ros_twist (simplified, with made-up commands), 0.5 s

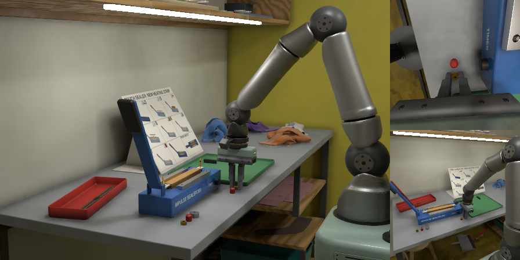R 419 -4 18, 1 0 -100, 100 0 1, 14. Camera -116 1472 452, 41 -90 -17, -91 -42 1

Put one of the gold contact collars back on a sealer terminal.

twist: {linear: {x: 0.044, y: 0.014, z: 0.109}, angular: {x: 0.00, y: 0.00, z: 0.00}}
gripper: {position: 0.000}
